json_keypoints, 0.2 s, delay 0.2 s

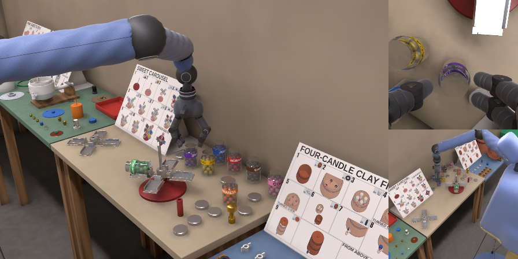R 893 -191 105, 0 -1 -100, -62 79 0, 52, tips 0 -38 176, 15 37 178, -15 37 178. Base. Camera -6 -1582 899, 50 76 -41, 82 -57 -5
{"arm": {"points": [893.3, -190.3, 224.7, 915.1, -219.3, 104.7, 870.6, -162.6, 104.6], "thumb": [0.0, -38.0, 176.3], "index": [15.2, 36.7, 178.1], "middle": [-15.2, 36.5, 178.1]}, "base": [0.0, 0.0, 0.000]}

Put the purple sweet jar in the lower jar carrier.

{"arm": {"points": [892.5, -190.0, 207.0, 914.7, -219.0, 87.2, 870.1, -162.3, 86.9], "thumb": [0.0, -38.2, 176.1], "index": [15.2, 37.1, 178.0], "middle": [-15.2, 36.9, 178.0]}, "base": [-0.1, 0.0, 0.000]}
